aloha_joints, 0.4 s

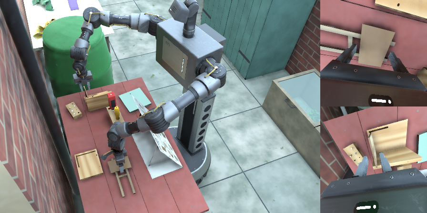R joints 98 42 -122 91 -63 5 -118, 538 -371 157, 0 1 -100, -97 23 0, 34. L joints 79 6 -120 54 -58 9 -52, 606 155 31, 0 0 -100, -26 -97 0, 94. Torso joints 837. Base. Camera 990 997 1576, -40 -52 -75, -81 58 4
[1.379, 0.108, -2.102, 0.938, -1.010, 0.152, -0.910, 0.85, 1.707, 0.741, -2.137, 1.596, -1.091, 0.094, -2.064, 0.31, 0.837, 0.000, 0.000, 0.000]

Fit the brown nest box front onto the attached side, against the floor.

[1.365, 0.101, -2.108, 0.920, -1.000, 0.151, -0.915, 0.85, 1.706, 0.741, -2.137, 1.595, -1.091, 0.095, -2.064, 0.31, 0.837, 0.000, 0.000, 0.000]
